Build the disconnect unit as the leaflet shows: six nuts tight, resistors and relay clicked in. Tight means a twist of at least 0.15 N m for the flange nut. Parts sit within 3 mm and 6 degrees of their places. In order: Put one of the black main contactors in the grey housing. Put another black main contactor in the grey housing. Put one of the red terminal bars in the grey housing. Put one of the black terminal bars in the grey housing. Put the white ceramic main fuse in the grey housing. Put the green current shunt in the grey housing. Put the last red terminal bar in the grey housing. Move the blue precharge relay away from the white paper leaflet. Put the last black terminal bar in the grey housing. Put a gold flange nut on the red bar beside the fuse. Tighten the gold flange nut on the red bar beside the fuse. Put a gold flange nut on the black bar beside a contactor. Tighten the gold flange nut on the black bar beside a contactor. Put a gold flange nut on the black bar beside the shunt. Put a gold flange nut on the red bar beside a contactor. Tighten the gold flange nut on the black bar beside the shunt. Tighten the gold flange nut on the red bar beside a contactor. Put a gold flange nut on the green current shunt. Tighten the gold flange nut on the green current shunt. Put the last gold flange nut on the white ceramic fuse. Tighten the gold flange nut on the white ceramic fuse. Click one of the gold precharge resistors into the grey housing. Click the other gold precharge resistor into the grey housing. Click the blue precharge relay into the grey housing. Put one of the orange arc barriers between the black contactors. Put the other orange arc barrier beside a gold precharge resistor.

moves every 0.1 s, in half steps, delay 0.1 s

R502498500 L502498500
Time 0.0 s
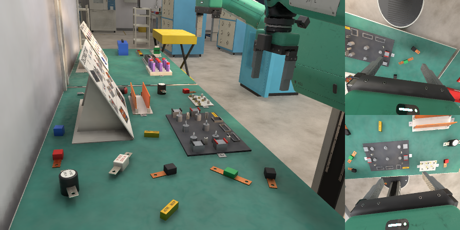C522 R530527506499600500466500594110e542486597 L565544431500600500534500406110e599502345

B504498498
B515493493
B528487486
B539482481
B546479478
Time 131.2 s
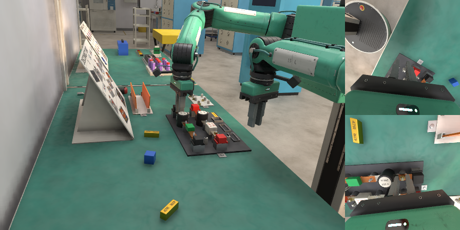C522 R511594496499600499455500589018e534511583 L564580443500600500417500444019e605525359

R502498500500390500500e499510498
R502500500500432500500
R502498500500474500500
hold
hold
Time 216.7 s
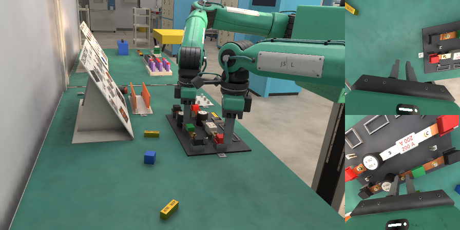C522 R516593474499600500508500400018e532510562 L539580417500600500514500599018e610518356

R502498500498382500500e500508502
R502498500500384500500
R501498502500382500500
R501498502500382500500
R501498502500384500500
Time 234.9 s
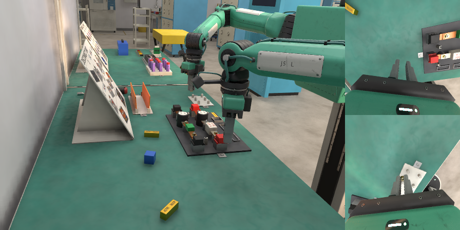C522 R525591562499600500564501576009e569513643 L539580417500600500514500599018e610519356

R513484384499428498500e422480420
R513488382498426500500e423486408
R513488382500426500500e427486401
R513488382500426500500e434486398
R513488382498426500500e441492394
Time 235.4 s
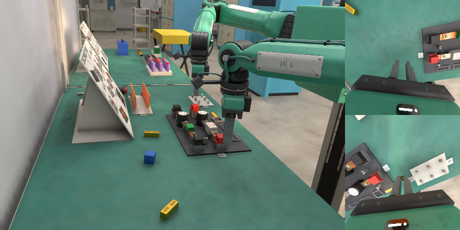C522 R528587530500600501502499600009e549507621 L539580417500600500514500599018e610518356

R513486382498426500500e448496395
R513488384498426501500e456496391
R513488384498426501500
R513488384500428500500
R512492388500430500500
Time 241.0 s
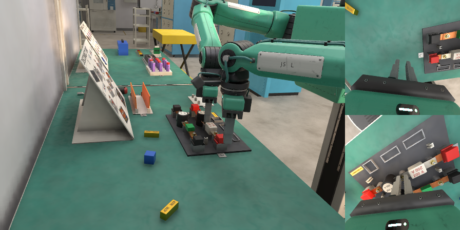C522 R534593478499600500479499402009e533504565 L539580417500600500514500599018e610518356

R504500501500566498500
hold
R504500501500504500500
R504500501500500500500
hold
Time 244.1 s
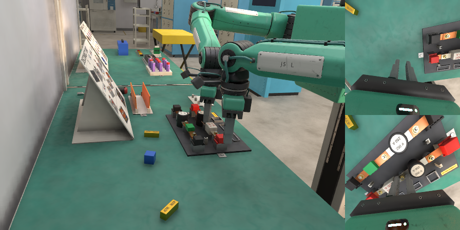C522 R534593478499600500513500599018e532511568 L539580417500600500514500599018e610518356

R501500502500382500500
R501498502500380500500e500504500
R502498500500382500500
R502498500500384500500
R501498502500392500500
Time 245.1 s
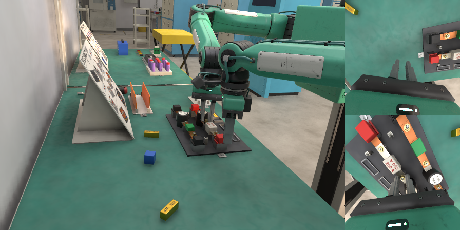C522 R534593478500600499402500518018e532513569 L539580417500600500514500599018e610519356

hold
hold
hold
R502500500500508500500
R502500500500548500500e500492498
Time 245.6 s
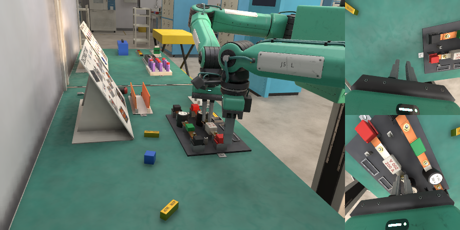C522 R534593478500600500402500520009e532513569 L539580417500600500514500599018e610519356

R502500500500592500500
R502500500500612500500
R501500502500618502500
R501500502500618502500
R501500502500618500500e500494498
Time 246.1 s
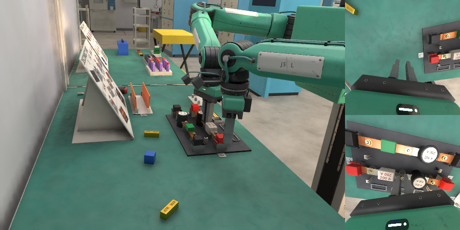C522 R534593478499600500453500588009e532512568 L539580417500600500514500599018e610519356

R501500502500618500500
R501500502500618500500
R501500502500618500500
R501500502500616500500
R501500502500616500500e501490496
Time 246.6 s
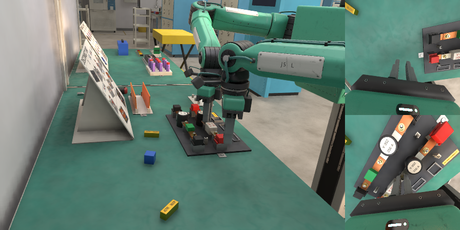C522 R534593478500600500557500582009e532510567 L539580417500600500514500599018e610519356

R501500502500618500500
R501500504502616500500
R501500504502616500500
R501500504500616500500
R503500505500618500500
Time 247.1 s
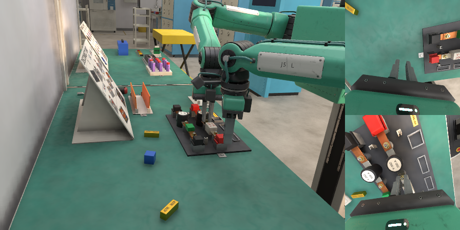C522 R534593478500600500599500489009e532508567 L539580417500600500514500599018e610519356

R503500505502620500500e501488494
R503500503502618500500
R503500503502616500500
R503500503500618500500
R503500503500618500500e501490494
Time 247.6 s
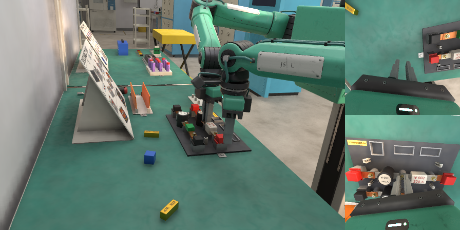C522 R534593478500600500535500406009e533506566 L539580417500600500514500599018e610519356

R503500503500616500500
R503500503500616500500
R503500503500610500500
R503500503500568498500
R503500503500526498500
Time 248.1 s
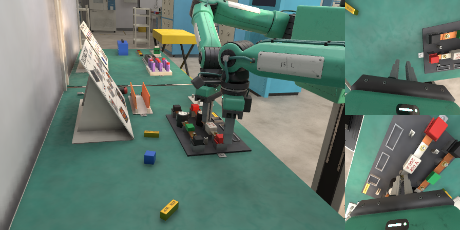C522 R534593478499600500438499422009e533503565 L539580417500600500514500599018e610519356

R503500503500504500500
hold
hold
R504500501500498500510
R504500501500498500509
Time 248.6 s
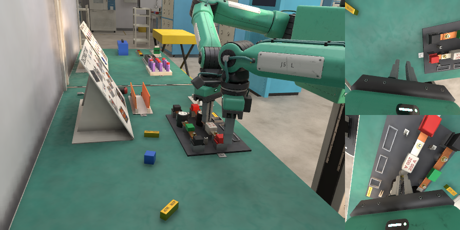C522 R534593478500600500434499425011e533503565 L539580417500600500514500599018e610519356

R501498502
hold
R500498502500492500500
R500498500500452500500e499504496
R502498500500408500500
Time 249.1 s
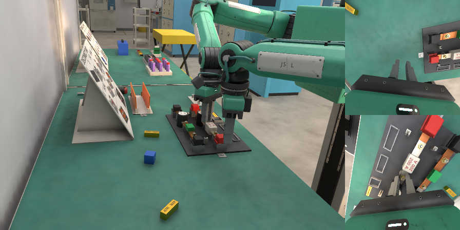C522 R534593478500600500439500420018e533503565 L539580417500600500514500599018e610519356

R501498502500386500500
R501498504500384500500
R501498502500384500500e498514501
R502498500498382500500
R502498500500382500500
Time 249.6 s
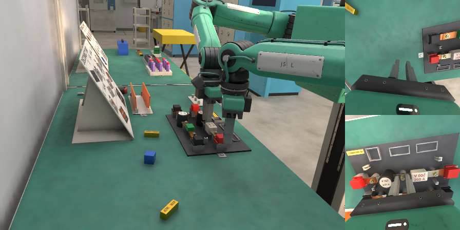C522 R534593478500600500538500408018e533506566 L539580417500600500514500599018e610518356

R501500502500382500500e499510498
R501500502500384500500
R501498502500384500500
R503498503500384500500
R501498502500382500500
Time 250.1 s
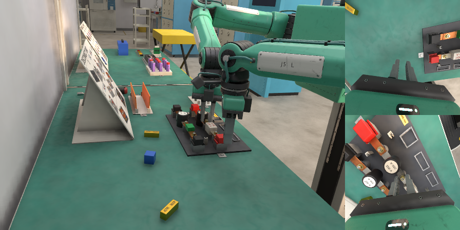C522 R534593478499600500600501491018e532508566 L539580417500600500514500599018e610518356

R501498502500382498500e500508502
R501498502500384498500
R501498502500384500500
R501498502498382500500e499508504
R501500502498382500500
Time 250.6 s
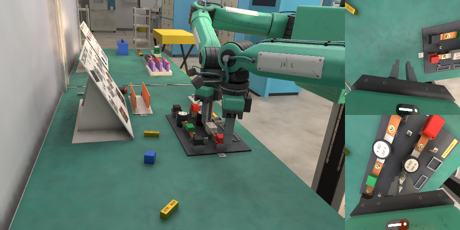C522 R534593478499600500554500584018e532510567 L539580417500600500514500599018e610519356

R501500502500382500500
R501500502500384500500
R500498500500382500500e499506496
R500498502500382500500
R501498502500384500500
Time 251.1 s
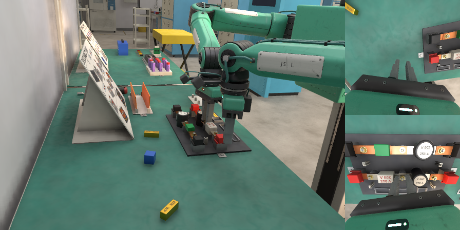C522 R534593478499600499450500586018e532512568 L539580417500600500514500599018e610518356

R503498503500382500500
R502498500500390500500e500500498
R502498500500430500500
hold
hold
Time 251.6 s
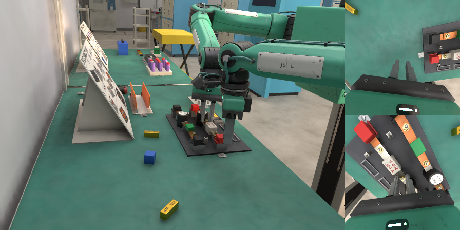C522 R534593478500600499402500519018e532513568 L539580417500600500514500599018e610519356

R501500502500500500500
hold
R501498502
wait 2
R501498502500500500482
hold
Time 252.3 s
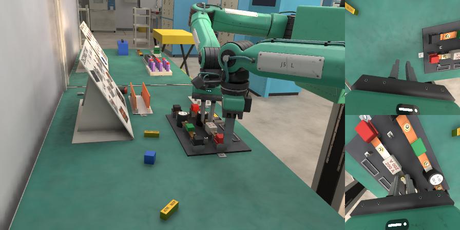C522 R534593478500600500402500519018e532512568 L539580417500600500514500599018e610519356

hold
hold
R501498502500526500500
R501498502500572500500
R501500502500606502500
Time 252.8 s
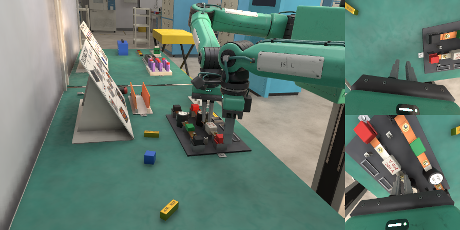C522 R534593478500600500403500525009e532512568 L539580417500600500514500599018e610519356

R501500502500614502500
R501500502500618500500e500494498
R501500502500620500500
R501500502500618500500
R501500502500616500500
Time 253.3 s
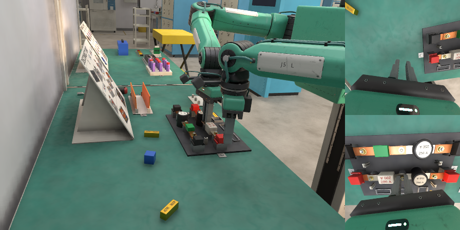C522 R534593478499600500473500596009e532511568 L539580417500600500514500599018e610519356

R501500502500618500500
R501500502500618500500e500492498
R501500502500618500500
R501500502500618502500
R501500502500616502500
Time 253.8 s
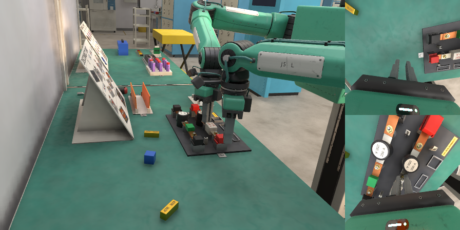C522 R534593478500600500573500568009e532510567 L539580417500600500514500599018e610519356

R501500502500618500500
R501500502500618500500e501490496
R501500502500618500500
R501500502502616500500
R501500502502618500500
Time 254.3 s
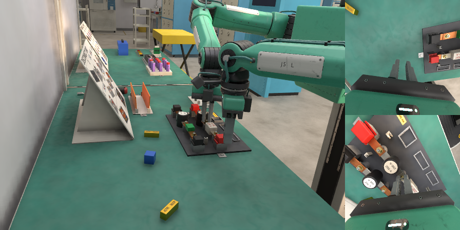C522 R534593478500600500594500467009e532508567 L539580417500600500514500599018e610519356

R503500503500616500500
R503500503500618502500e501490494
R503500503500618500500
R503500503500618500500
R501500502500618500500
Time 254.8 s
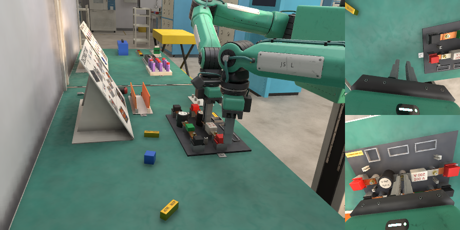C522 R534594478500600499514500401009e533505566 L539580417500600500514500599018e610519356

R501500502500618500500e502488490
R501500502500590500500
R501500502500546500500
hold
hold
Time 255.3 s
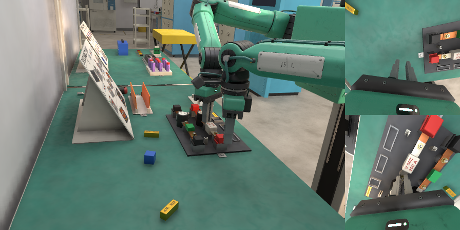C522 R534594478500600499435499424009e533503565 L539580417500600500514500599018e610519356

R501500502500500500510
R501500502500500500509
hold
R501496502500498500500
R501496502500490500500
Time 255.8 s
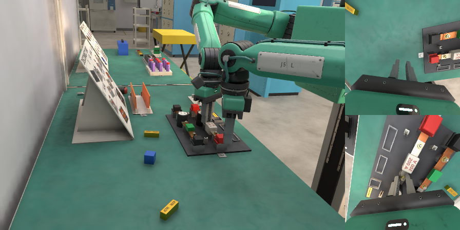C522 R534594478500600500434499425018e533503565 L539580417500600500514500599018e610519356

R501498502500452500500
R501498502500408500500
R502498500500386500500
R501498502500382500500e498512501
R501500502500384500500
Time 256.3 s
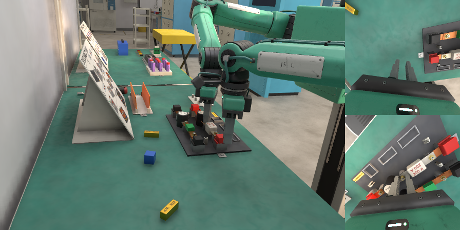C522 R534594478500600500486500401018e533505565 L539580417500600500514500599018e610519356

R501498502500382500500
R502498500500384500500
R501498502498384500500e499508504
R501500502498382500500
R501498502500382500500
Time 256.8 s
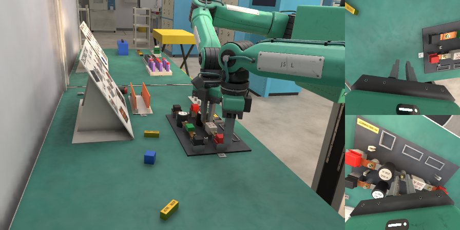C522 R534594478500600500581500441018e532507566 L539580417500600500514500599018e610518356

R501498502500384500500
R500498500500382500500
R501500502500382500500e500504500
R501500502500382500500
R501498502500382500500
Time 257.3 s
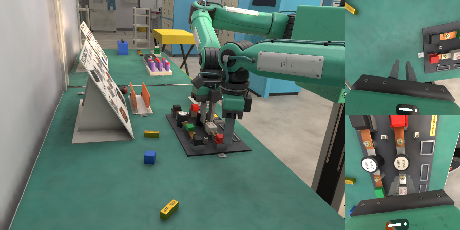C522 R534594478499600500590501544018e532510567 L539580417500600500514500599018e610519356

R501498502500382500500
R501498502500384498500
R501498502500384498500e499508498
R501498502500382500500
R502498500500382500500
